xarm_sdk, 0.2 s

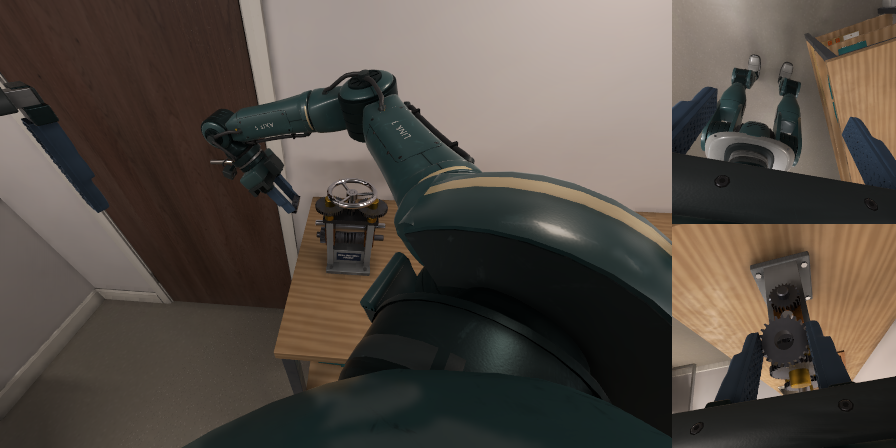R 457 -409 203, -48 -29 -83, 52 -86 0, 38. L 351 -32 445, 0 0 -100, 0 -100 0, 110. Base. Head -54 41. Camera 78 -68 570, 44 -61 -66, -81 -58 0
right.set_servo_cartesian([457.2, -409.3, 202.9, 179.9, 34.4, 31.2])
right.set_gripper_position(293)
left.set_servo_cartesian([350.9, -32.0, 444.8, 180.0, -0.1, 0.0])
left.set_gripper_position(850)
base.move(0.0, 0.0, 0.0)
head.move(-54.3, 41.3)

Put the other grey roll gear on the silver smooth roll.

right.set_servo_cartesian([452.1, -411.9, 166.8, 179.7, 42.9, 31.0])
right.set_gripper_position(174)
left.set_servo_cartesian([350.9, -31.9, 444.4, 180.0, 0.0, 0.0])
base.move(-0.1, -0.1, 0.0)
